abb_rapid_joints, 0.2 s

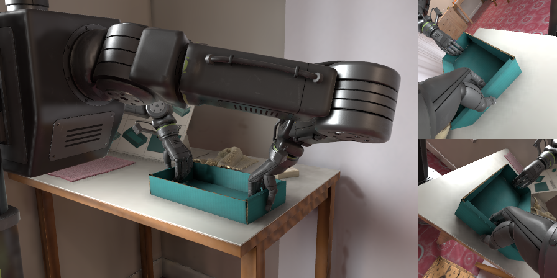R joints 62 72 -82 111 -82 57 126, 410 -268 758, -1 -15 -99, 11 98 -15, 5, tips 14 34 103, 18 52 104, 4 52 104, -10 52 100, -23 53 91. L joints 78 31 -96 95 100 -57 -48, 454 30 765, 4 13 -99, 26 96 14, 4, tips 14 -29 104, 15 -47 103, 4 -46 102, -10 -44 102, -23 -47 91. Torso joints 619. Base. Camera -332 -597 1082, 82 53 -20, 54 -84 -1
T_ROB_R: MoveAbsJ [62.2,72.5,-81.9,110.7,-81.6,56.5,126.2], vmax, fine, tool0;
T_ROB_R: g_MoveTo 5.4;
T_ROB_R: Set_thumb [13.6,33.9,102.8];
T_ROB_R: Set_index [18.4,51.8,103.7];
T_ROB_R: Set_middle [3.6,52.0,103.5];
T_ROB_R: Set_ring [-9.8,51.7,100.4];
T_ROB_R: Set_little [-23.0,53.0,91.3];
T_ROB_L: MoveAbsJ [77.9,31.0,-96.5,95.0,99.8,-56.9,-47.9], vmax, fine, tool0;
T_ROB_L: g_MoveTo 4.4;
T_ROB_L: Set_thumb [14.4,-29.4,104.1];
T_ROB_L: Set_index [15.3,-47.0,102.9];
T_ROB_L: Set_middle [4.0,-45.8,101.9];
T_ROB_L: Set_ring [-9.9,-44.4,101.5];
T_ROB_L: Set_little [-22.6,-46.7,91.3];
Set_torso [619.0];
Set_base [0.0,0.0,0.0];

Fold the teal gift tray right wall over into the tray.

T_ROB_R: MoveAbsJ [62.1,72.5,-82.1,110.7,-81.8,56.4,126.3], vmax, fine, tool0;
T_ROB_R: g_MoveTo 7.3;
T_ROB_R: Set_thumb [13.7,33.7,102.6];
T_ROB_R: Set_index [19.8,52.3,103.6];
T_ROB_R: Set_middle [3.6,54.0,103.5];
T_ROB_R: Set_ring [-9.8,53.7,100.5];
T_ROB_R: Set_little [-23.0,56.0,91.3];
T_ROB_L: MoveAbsJ [77.8,30.8,-96.6,94.7,99.7,-56.9,-48.0], vmax, fine, tool0;
T_ROB_L: g_MoveTo 6.7;
T_ROB_L: Set_thumb [14.6,-29.3,103.8];
T_ROB_L: Set_index [16.3,-49.0,102.9];
T_ROB_L: Set_middle [4.0,-47.8,101.9];
T_ROB_L: Set_ring [-9.9,-46.4,101.5];
T_ROB_L: Set_little [-22.6,-48.7,91.3];
Set_base [-0.2,0.0,0.0];
